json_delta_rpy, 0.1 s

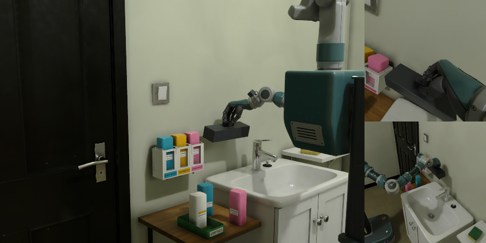R 715 -195 1107, 28 36 -89, 91 19 37, 15, tips 16 30 125, 21 61 125, 4 59 125, -13 57 122, -28 57 109. Base. Camera -641 959 1384, 82 -55 -15, -55 -83 -1

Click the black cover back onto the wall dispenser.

{"arm": {"position": {"x": -2.2, "y": 17.1, "z": 16.4}, "rotation": {"roll": 0.1, "pitch": -0.5, "yaw": 0.0}, "grip": 0.01}}
